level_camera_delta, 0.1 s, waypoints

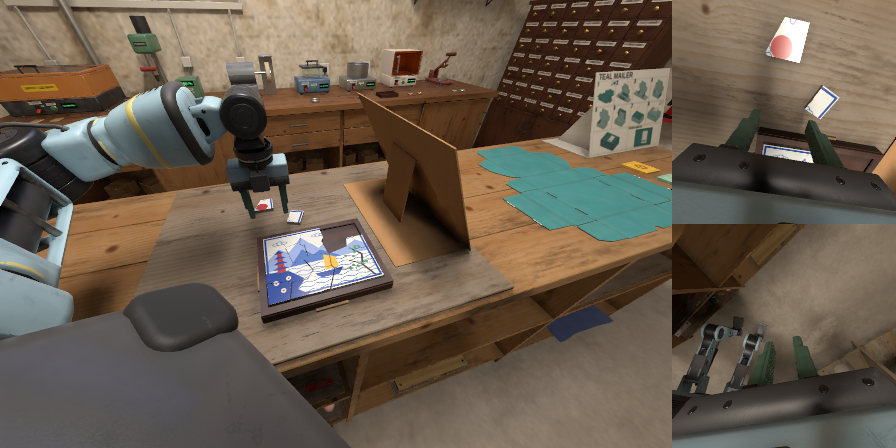R 346 285 -14, 0 100 0, 99 0 -14, 25. L -154 314 408, -1 100 2, 96 0 26, 63. Base. Head 38 41. Camera 388, 0 66 75, 100 0 0

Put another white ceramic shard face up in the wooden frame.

R500500501499500500500 L447501593500499501500 B500500500 E499500
